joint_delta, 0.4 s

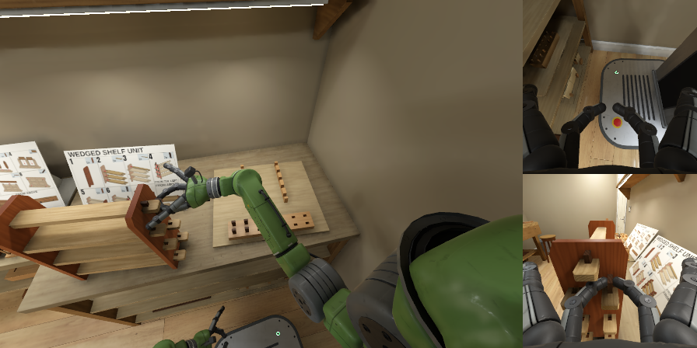R joints -16 -22 73 57 96 -78 44, 509 154 1096, 21 97 -11, 98 -21 3, 126, tips 19 -102 130, 18 101 130, -18 10 146, -18 -10 146. L joints 35 -22 11 54 63 -91 -28, 182 92 544, 0 -71 -71, -100 0 0, 126, tips 18 100 131, 18 -101 130, -18 -13 146, -18 12 146. Torso joints 710. Base. Head -18 48. Camera 107 -24 1555, 64 -21 -74, -31 -95 0

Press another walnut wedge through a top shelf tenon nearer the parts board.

R474520552474387450614500t500500500i500500500m500486494r500514493 Lt500501499i500500500m500500500r500500500 B500500500
